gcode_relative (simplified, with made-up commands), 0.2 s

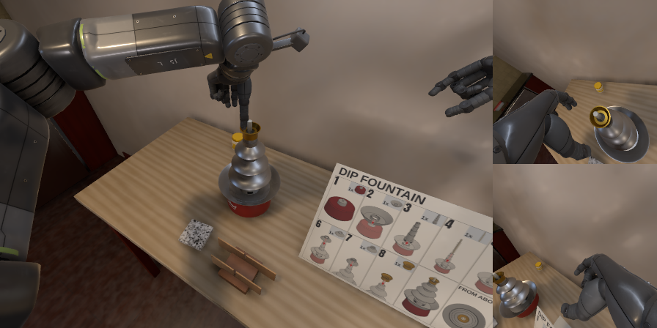R 540 -287 442, -1 67 -75, 100 2 0, 40, tips 15 8 124, 15 84 125, 6 44 74, -10 40 66, -21 39 60. L 515 126 380, 1 0 -100, -86 -51 -1, 80, tips 15 1 124, 23 -94 126, 6 -94 125, -10 -40 65, -21 -39 59. Base. Head 11 45. Camera 74 13 661, 69 14 -70, 20 -98 0

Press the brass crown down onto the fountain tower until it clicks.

T1 G91 G1 X-0.1 Y0.7 Z0.2
T2 G91 G1 X-34.7 Y28.8 Z6.4 A-0.1 B0.3 C0.5 S80.2
